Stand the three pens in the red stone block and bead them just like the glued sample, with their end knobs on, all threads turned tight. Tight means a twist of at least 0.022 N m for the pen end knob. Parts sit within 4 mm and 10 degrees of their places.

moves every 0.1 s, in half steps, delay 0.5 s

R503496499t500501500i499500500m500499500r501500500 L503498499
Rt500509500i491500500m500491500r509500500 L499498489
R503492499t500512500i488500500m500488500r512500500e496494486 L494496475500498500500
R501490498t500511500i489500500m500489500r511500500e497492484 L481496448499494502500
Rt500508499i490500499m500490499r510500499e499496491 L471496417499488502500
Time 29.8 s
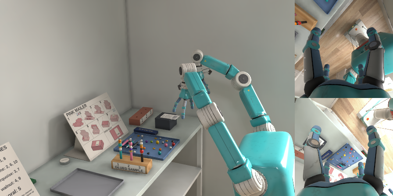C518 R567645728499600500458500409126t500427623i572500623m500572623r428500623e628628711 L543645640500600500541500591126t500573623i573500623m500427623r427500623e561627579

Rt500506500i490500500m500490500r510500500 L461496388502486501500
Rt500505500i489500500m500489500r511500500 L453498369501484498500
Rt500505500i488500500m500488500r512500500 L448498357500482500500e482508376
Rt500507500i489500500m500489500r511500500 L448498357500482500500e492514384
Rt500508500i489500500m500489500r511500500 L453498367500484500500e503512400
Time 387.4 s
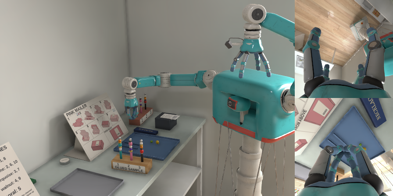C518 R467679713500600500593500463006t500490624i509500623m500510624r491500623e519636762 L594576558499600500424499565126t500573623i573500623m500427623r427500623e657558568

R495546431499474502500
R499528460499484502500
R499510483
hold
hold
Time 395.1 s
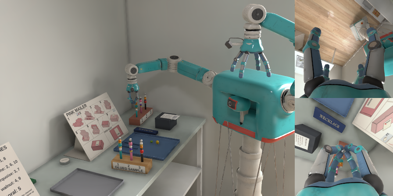C518 R468668763500600500423500564008t500488623i511500623m500510623r489500623e538613784 L594576558499600500424499565126t500573623i573500623m500427623r427500623e657558568

R501498515
hold
hold
hold
hold
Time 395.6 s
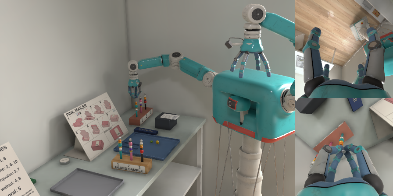C518 R469668789500600500403500523008t500489622i510500623m500510623r489500623e542610786 L594575558499600500424499565126t500573623i573500623m500427623r427500623e657558568

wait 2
R503514499
R505528497
R507530498
R504522499500504500500
R503514499500524500500
R502512501500540500500t500506497i491499495m500490494r509499495
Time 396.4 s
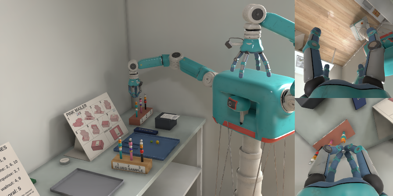C518 R469668791500600500402500520008t500489622i510500623m500510623r489500623e542610786 L594576558499600500424499565126t500573623i573500623m500427623r427500623e657558568

R502506501500530500500
hold
R499500502500502500500
R499500502
hold
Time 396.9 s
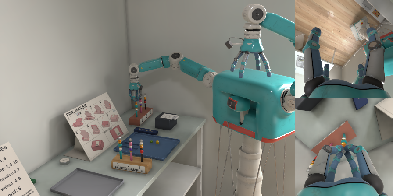C518 R470675790500600500404500527008t500489622i510500623m500510623r489500623e542611787 L594576558499600500424499565126t500573623i573500623m500427623r427500623e657558568

hold
R502490501
R502482501
hold
R502492501
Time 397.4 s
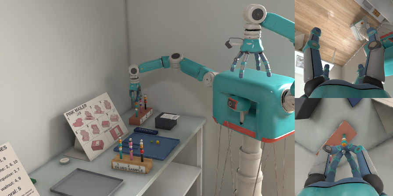C518 R470676790500600500408500540008t500489622i510500623m500510623r489500623e541611787 L594576558499600500424499565126t500573623i573500623m500427623r427500623e657558568

hold
Ri491499496m500491496r509499496
hold
hold
Ri491499495r509499495
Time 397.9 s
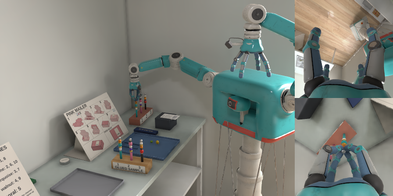C518 R470674790500600500408500540008t500489623i510500623m500510623r489500623e542610787 L594576558499600500424499565126t500573623i573500623m500427623r427500623e657558568

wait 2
R500500500500548500500
R500504500500596500500
R502506501500614500500
R502504501502614501500
R502504501502616501500
R500504500500616500500
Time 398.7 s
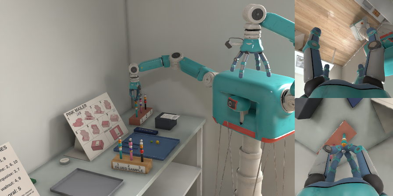C518 R470674790500600500410500543008t500489623i511500623m500510623r489500623e542610787 L594576558499600500424499565126t500573623i573500623m500427623r427500623e657558568

R500502500500616500500
R502500501500616500500
R502500501502616501500
R499500502502616501500
R499500502500616500500
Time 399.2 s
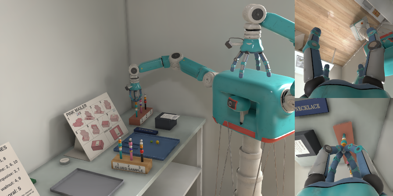C518 R470676790500600500493500600008t500489623i511500623m500510623r489500623e542611787 L594576558499600500424499565126t500573623i573500623m500427623r427500623e657558568

R500500500500616500500
R502500501502616501500
R502500501502616501500
R502500501500616500500
R500500500500616500500
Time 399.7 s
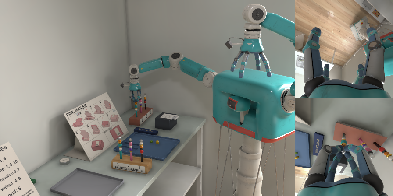C518 R470676790500600500585500553008t500489623i510500623m500510623r489500623e542611787 L594576558499600500424499565126t500573623i573500623m500427623r427500623e657558568

R499500502500616500500
R500500500500616500500
R500498500502616501500
R502500501502616501500
R502500501500616500500
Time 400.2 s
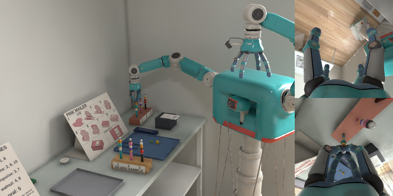C518 R470676790500600500587500451008t500489623i510500623m500510623r489500623e542610787 L594576558499600500424499565126t500573623i573500623m500427623r427500623e657558568

R502500501500616500500
R500500500500616500500
R499500502500616500500
R499500502500616500500
R502498501500608500500
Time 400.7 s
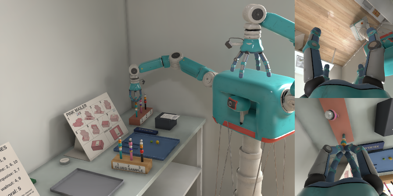C518 R470676790500600501498501400008t500489623i511500623m500510623r489500623e542610787 L594576558499600500424499565126t500573623i573500623m500427623r427500623e657558568

R502498501500568500500
R500500500500526500500
hold
hold
R500498500500498500500t500505497i493499496m499493496r507499497
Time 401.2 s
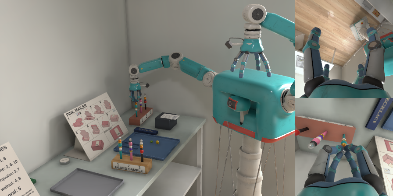C518 R470676790500600500411500454008t500489623i511500623m500510623r489500623e541610787 L594576558499600500424499565126t500573623i573500623m500427623r427500623e657558568

R502498501500496500500t500502499i498500499m500497499r502500499
R502498501500494500500t500499500i501500500m500501500r499500500
R501498503500488500500t500498500i502500500m500502500r498500500
R499500502500448500500t500497500i503500500m500503500r497500500
R500500500500406500500
R500498500500386500500
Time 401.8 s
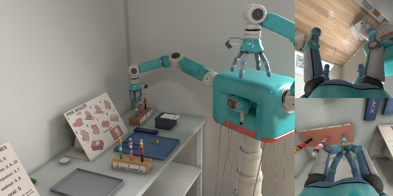C518 R470676790500600500404500473008t500489623i511500623m500510623r489500623e541610787 L594576558499600500424499565126t500573623i573500623m500427623r427500623e657558568

R499496502498382499500m500503500
R499498502498382499500i501500500r499500500
R500498500500382500500i501500500
R500498500500382500500r499500500
R500496500500382500500
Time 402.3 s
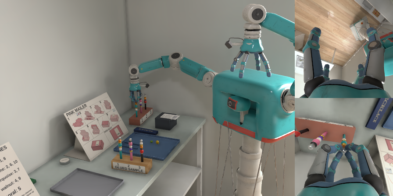C518 R470676790500600500421500439014t500486623i514500623m500513623r486500623e541610787 L594576558499600500424499565126t500573623i573500623m500427623r427500623e657558568

R501498503498380499500t500499500
R501498503498380499500
R500498500498382499500
R500498500499382502500
R500498500499382502500
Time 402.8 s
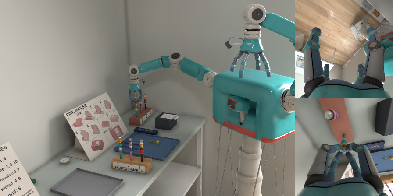C518 R470676790500600500518500402017t500485623i515500623m500516623r485500623e541611787 L594575558499600500424499565126t500573623i573500623m500427623r427500623e657558568

R502496501500382500500
R502498501500382500500
R500498500498380499500
R500498500498380499500
R502498501500382500500
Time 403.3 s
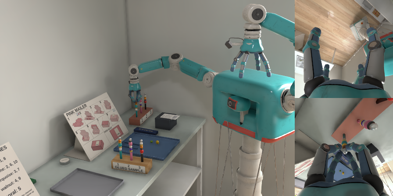C518 R470676790500600500596500472018t500484623i515500623m500516623r485500623e541611787 L594576558499600500424499565126t500573623i573500623m500427623r427500623e657558568

R502498501500382500500
R502496501498382499500
R501498503498382499500
R499498502500382500500
R500498500500382500500
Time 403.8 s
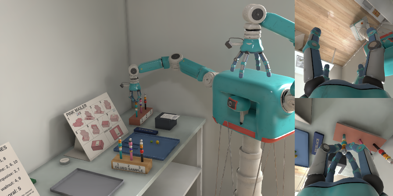C518 R470676790500600500568500573018t500484623i515500623m500516623r485500623e541612787 L594576558499600500424499565126t500573623i573500623m500427623r427500623e657558568

R500498500498380499500
R502498501498380499500
R502498501500388500500t500503500i497500500m500495499r504500500
R502496501500426500500t500504500i496500500r505500500
Ri496500500m500495500
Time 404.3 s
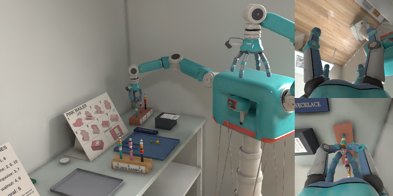C518 R470676790500600500466500594018t500484623i515500623m500516623r485500623e541612787 L594576558499600500424499565126t500573623i573500623m500427623r427500623e657558568

R500498500500538500500t500504500i495500500m500496500r505500500
R500498500500592500500i497500500m500495500r501500500
R502498501500616500500t500502499i496500498m500496498r505500498
R502500501502620501500t500505496i491500494m500491494r510500494
R500500500502620501500t500508495i487500492m500487492r514500492
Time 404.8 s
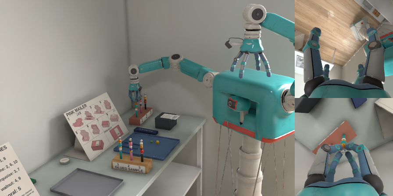C518 R470676790500600500403500525013t500486623i513500623m500513623r487500623e541613787 L594576558499600500424499565126t500573623i573500623m500427623r427500623e657558568

R500498500500620500500m500488493
R500498500500620500500m500490494
R501498503502620501500i489500494r512500493
R501496503502620501500
R502496501502620501500
